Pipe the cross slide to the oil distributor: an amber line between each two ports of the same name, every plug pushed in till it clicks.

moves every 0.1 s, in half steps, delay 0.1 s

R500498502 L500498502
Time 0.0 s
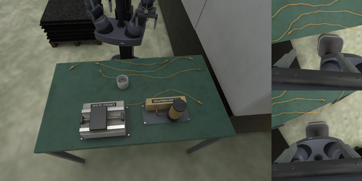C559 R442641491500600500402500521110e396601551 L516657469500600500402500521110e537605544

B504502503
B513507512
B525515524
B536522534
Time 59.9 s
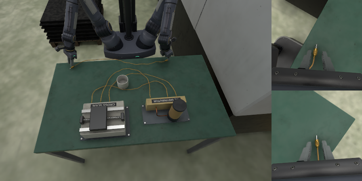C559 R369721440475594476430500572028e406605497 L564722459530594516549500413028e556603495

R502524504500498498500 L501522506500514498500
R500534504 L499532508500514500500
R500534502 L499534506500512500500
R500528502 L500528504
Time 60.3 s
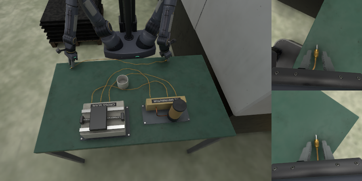C559 R369728441476594476430500571028e406606489 L564728460532594514541500409028e553604489

R502518502 L500518504
R502508502 L500508502
L502502502
hold
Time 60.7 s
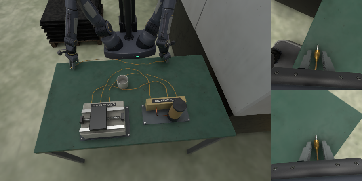C559 R369730441476594476430500571028e406606485 L564730460532594514540500408028e551605485

R500498502500500500472 L502500502500500500472
hold
hold
hold
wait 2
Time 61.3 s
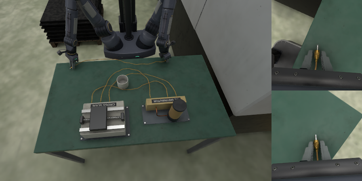C559 R369730441476594476430500571012e406606485 L564730460532594514540500408013e551605485

hold
hold
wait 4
R502492502 L500494500
R506484499500498500500 L500484498500502502500
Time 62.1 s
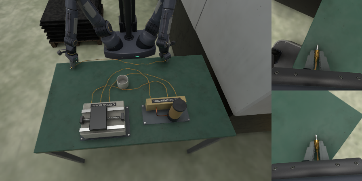C559 R369730441476594476430500571012e406606486 L564730460532594514540500408012e552605486

R515474491500496500500 L497474490500508502500
R528468482500494500500 L494470479500516500500
R543468472500490500500 L491470465500524498500
R558470461500484500500 L488472451500532500500
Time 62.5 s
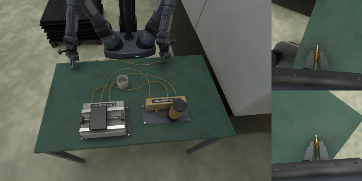C559 R374724437477594475426500568012e407605492 L563724455533594510530500405012e553604491

R566474454500482500500 L487474443500536500500
R568478452500482500500 L485478442500538500500
R573480450500482500500 L483480440498540500500
R573480448498482500500 L483480438498540500500
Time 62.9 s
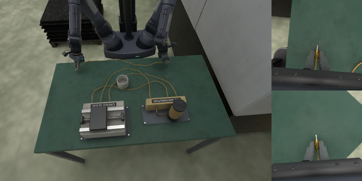C559 R389719426480594473418500557012e408604493 L560719442535594501502500400012e553604490

R573478450498482500500 L483480438500538500500
R573478450500482500500 L483480440500538500500
R573478450500482498500 L483480440498540500500
R573480450500482498500 L483478440498540500500
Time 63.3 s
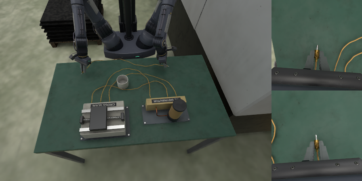C559 R404715415484594470411500546012e411604488 L556715429534594491473500404012e551604487

R570480452500482500500 L483480440500538500500
R571482450498482500500 L483482440500540502500
R571488450498482500500 L483488440500540502500
R575492450500480500500 L481492440498540500500
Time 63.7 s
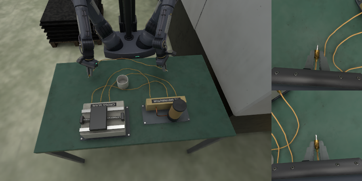C559 R419712404488594468406500534012e416604480 L552712416529594481446500416012e551605484

R573498450500482500500 L481498440498538500500
R573500450500482500500 L479500438498540500500
R573502450500482500500 L479502438500540500500
R571502450498482498500 L481502442500538500500
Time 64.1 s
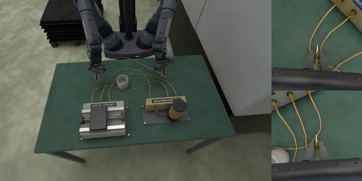C559 R435712393492594467402499521012e423606470 L548712403523594474425500434012e551608477

R573502448498482498500 L479502440498540500500
R571502450500482500500 L479502442498538500500
R570502452500482500500 L479502442500538500500
R573502450498482500500 L479502440500540500500
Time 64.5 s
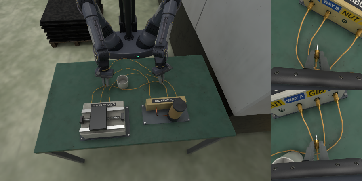C559 R452713380498594467400500506012e430610460 L543713388513594468408500462012e552612469

R573504450498482500500 L481504442498540500500
R571504450500482500500 L481504442498538502500
R558510453500486500500 L485510444500532500500
R546516454498488500500 L489516447500524500500
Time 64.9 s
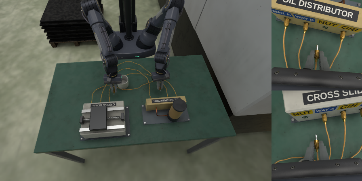C559 R465714370501594467400499496012e437616450 L540714377505594466401500484012e555618461

R530524458 L492522455498516500500
R517524465500496498500 L497524466498508500500
R508518477 L498518478
R501512486 L499512486
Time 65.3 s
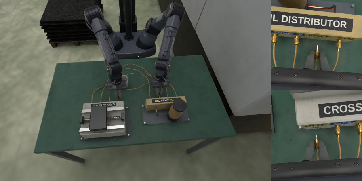C559 R469720362503594467400500492012e440622443 L539720368502594465400499492012e556624454

R498506496 L500506496
hold
L500498502
hold
R500498500
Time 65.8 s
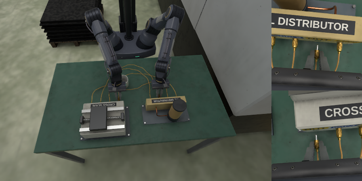C559 R469720362503594467400500492012e440623442 L539720367503594465400500492012e555624453

R498496496498500502500 L500496498
R497496494 L501496494
R497498492 L501496492
R499500490 L499498490
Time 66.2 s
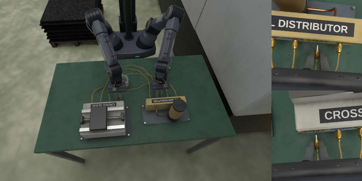C559 R469720360502594466400499492012e440624442 L539720366503594465400500492012e555625452

R501498490 L499498490
R501496490 L501498490
R501498492 L501498492
R501498490498500500500 L501498490498502500500
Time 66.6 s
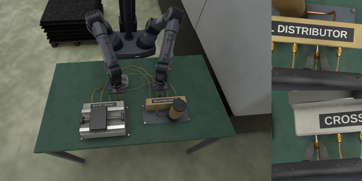C559 R469720358502594466400499492012e441625440 L539720364503594465400500492012e555627451

R499498488496500500500 L501496488
R499498486 L499496484496500500500
R499496484496500500500 L500498482
R499496484 L499496484494500499500
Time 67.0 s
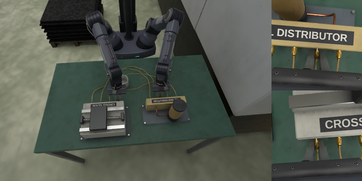C559 R469720356502594466400499491012e441627439 L539720363503594465400500492012e555628450

R502496482494502499500 L500498480
R502498478 L500498476492500499500
R502496480494500499500 L502498472
R500496476492500497500 L500496474
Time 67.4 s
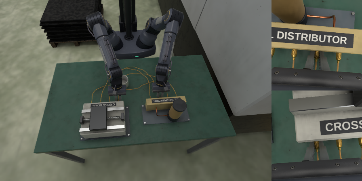C559 R470720355502594465400499492012e442628438 L539720361503593464400500492012e554629449

R500498472 L501498470492500499500
R501498466490500497500 L501498466
R501498462488500499500 L501498462488502501500
R502498456 L502498456
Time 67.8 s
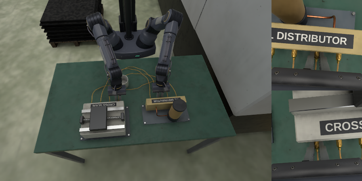C559 R470720355502594466400499492012e442629437 L539720361503594465400500492012e554630448

R502498452 L502498452
R501506492500500500500 L501506492500500500500 B500500500
hold
hold
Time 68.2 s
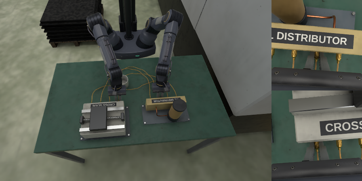C559 R470720355502594467400499492012e442628438 L539720361503594466400500492012e554629448

hold
hold
hold
R500506498 L500506498
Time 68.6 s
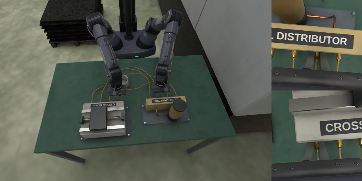C559 R470720355502594466400499492012e442628438 L539720361503594466400500492012e554629448

R499506506 L499506506
R499506508 L499506508
hold
hold
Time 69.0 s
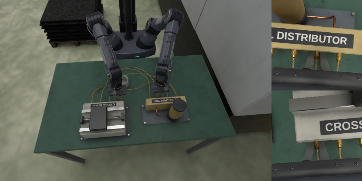C559 R470720355502594465400499492012e442627439 L539720361503593464400500492012e554628449

R499504508502500500516 L499504508502500500516
R499502506 L499502506
hold
hold
hold
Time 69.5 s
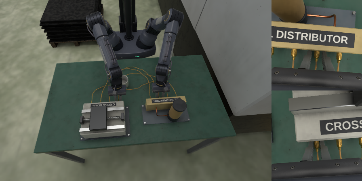C559 R470721356502594466400499492028e442627439 L540721362503594465400500492028e555628450

hold
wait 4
L498498502
hold
hold
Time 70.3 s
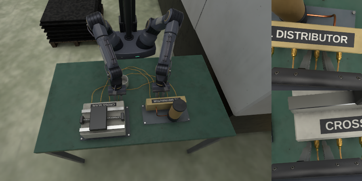C559 R470721356502594466400499492028e442627439 L539721362503594465400500492028e554628449

hold
R499492508 L499490508
R499482514 L499482514
R496466522 L496466522
R495452530 L495454532
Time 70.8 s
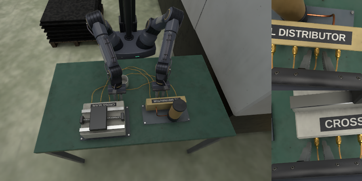C559 R469717358502594466400499492028e441624442 L539717364503594465400500492028e555625452

R496438542 L496438542
R496428550 L496428550
R493424556 L493422554
R493422558 L493420558
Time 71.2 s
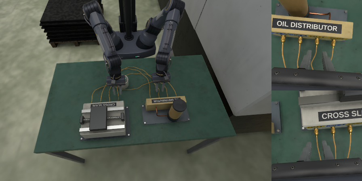C559 R468703368502594466400499492028e436615453 L538703374503594465400500492028e556616464

R493422560 L493422558
R493430558 L495430558
R493448554500500500500 L495448556
R496470548 L496470548
